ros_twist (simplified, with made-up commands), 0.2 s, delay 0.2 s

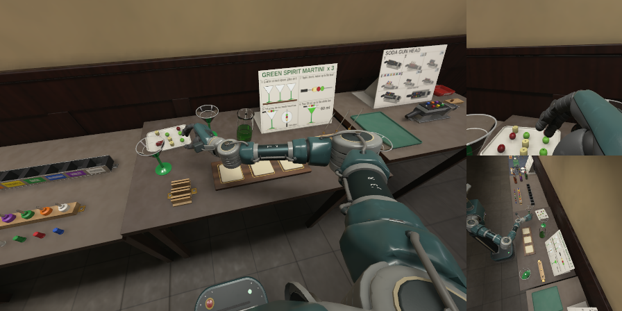R 617 56 971, 37 69 -61, 88 -5 48, 32, tips 15 23 124, 23 70 126, 6 70 126, -10 40 66, -21 39 59. Base. Head -13 49. Camera 130 -20 1414, 63 -14 -76, -22 -98 0

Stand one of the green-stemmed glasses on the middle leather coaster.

twist: {linear: {x: 0.033, y: 0.025, z: -0.033}, angular: {x: 0.37, y: 0.39, z: 0.36}}
gripper: {position: 0.032}
thumb: {thumb_x: 0.000, thumb_y: 0.000, thumb_z: 0.000}
index: {index_x: 0.000, index_y: 0.000, index_z: 0.000}
middle: {middle_x: 0.000, middle_y: 0.000, middle_z: 0.000}
ring: {ring_x: 0.000, ring_y: 0.000, ring_z: 0.000}
little: {little_x: 0.000, little_y: 0.000, little_z: 0.000}
cmd_vel: {linear: {x: 0.000, y: 0.000}, angular: {z: 0.00}}
head: {pan: 0.00, tilt: 0.00}
